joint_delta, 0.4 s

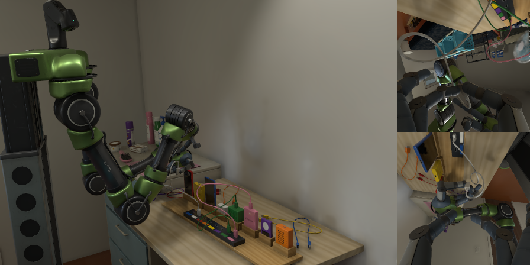R joints -16 17 135 37 -99 -154, 431 37 308, -19 60 -78, -89 -45 -13, 65, tips 0 -21 145, 12 104 128, -12 20 146. L joints 9 -3 112 -91 80 -3, 424 46 212, -31 -93 -21, 88 -36 30, 28, tips 0 6 128, 12 -66 140, -12 -13 133. Torso joints 558. Base. Camera 161 -1550 748, 21 95 -23, 97 -23 -5

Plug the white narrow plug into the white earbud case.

R496546498496462504501t500499500i500500500m500500500 L487662372597713612485t500495497i500500500m500518485 B500500500
